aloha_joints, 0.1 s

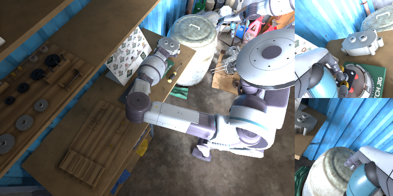R joints 62 140 -78 133 66 -11 48, 300 -653 152, 0 0 -100, 94 -35 0, 119, tips 21 -14 152, 30 130 154, 6 130 155. L joints 123 17 -107 103 65 -46 46, 660 -206 99, 1 2 -100, -60 80 1, 4, tips 25 -41 133, 27 -74 136, 9 -55 80. Torso joints 448. Base. Camera 324 556 1185, 23 -37 -90, -89 -44 -5
[2.143, 0.291, -1.866, 1.805, 1.137, -0.797, 0.809, 0.03, 0.025, -0.041, 0.133, 0.027, -0.074, 0.136, 0.009, -0.055, 0.080, 1.091, 2.435, -1.369, 2.315, 1.148, -0.197, 0.838, 1.00, 0.021, -0.014, 0.152, 0.030, 0.130, 0.154, 0.006, 0.130, 0.155, 0.448, 0.000, 0.000, 0.000]

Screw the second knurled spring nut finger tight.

[2.133, 0.305, -1.865, 1.742, 1.402, -0.673, 0.356, 0.00, 0.025, -0.048, 0.130, 0.029, -0.065, 0.131, 0.009, -0.055, 0.080, 1.094, 2.433, -1.369, 2.316, 1.144, -0.203, 0.840, 1.00, 0.021, -0.014, 0.152, 0.030, 0.130, 0.154, 0.006, 0.130, 0.155, 0.448, 0.000, 0.000, 0.000]
